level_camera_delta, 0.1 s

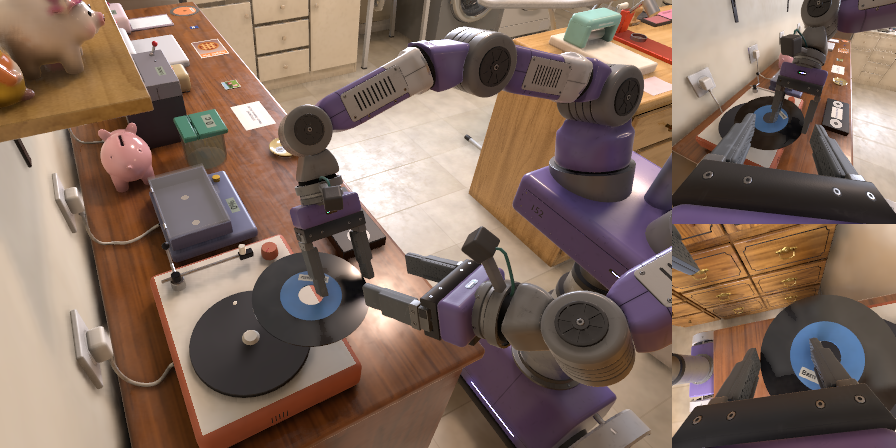R 27 537 441, 28 80 -54, -89 1 -45, 66. L 87 447 366, -69 39 61, 70 11 71, 74. Camera 706, 2 69 72, 100 -3 0

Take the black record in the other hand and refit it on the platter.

R525499522501482500497 L477513507498500494500
